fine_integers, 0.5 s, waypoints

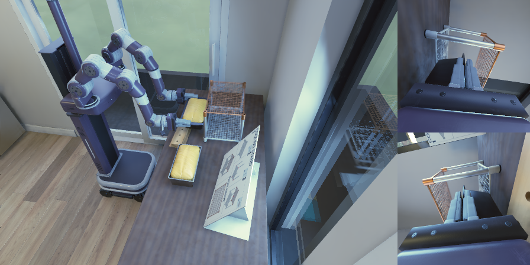R 625 -158 966, 100 1 0, 0 -1 -100, 7. L 621 92 970, 100 1 0, 0 -1 100, 7. Base. Camera 875 -1121 1851, -14 71 -69, 98 18 -2
62531,-15790,96615,-12243,12010,-12065,693,62144,9232,96987,12130,12161,12205,691,0,0,0

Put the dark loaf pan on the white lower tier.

72437,-15597,96892,-12139,12009,-12141,0,71834,9486,97088,12170,12115,12148,0,-6,10,1
